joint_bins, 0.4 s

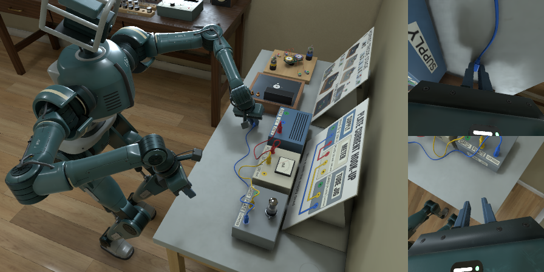R joints 111 62 -99 101 -77 74 -4, 510 -265 173, 29 27 -92, 68 -73 0, 26. L joints 96 33 -110 85 -107 86 -35, 559 255 20, 20 41 -89, -98 5 -19, 11. Torso joints 293. Base. Camera 796 -803 964, -29 66 -69, 92 39 -2

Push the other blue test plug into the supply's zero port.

128 128 128 129 128 128 128 60 131 130 130 129 131 130 128 0 128 128 128 128
